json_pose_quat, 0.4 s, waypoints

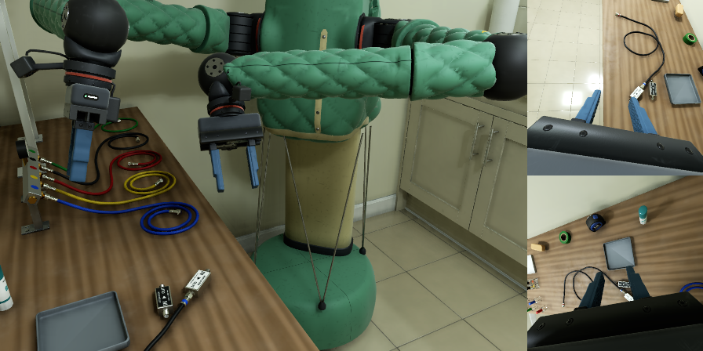R 987 -121 246, 40 -5 -91, -66 -71 -25, 40. L 796 48 158, 57 36 -74, 53 -85 0, 50. Camera 1457 335 534, -84 -30 -45, -33 94 -1
{"right": {"position": [0.987, -0.121, 0.246], "rotation": [0.057, -0.903, 0.376, -0.199], "gripper": 0.040}, "left": {"position": [0.796, 0.048, 0.158], "rotation": [0.101, -0.897, -0.257, -0.346], "gripper": 0.050}}

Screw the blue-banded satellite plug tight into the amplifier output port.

{"done": true}
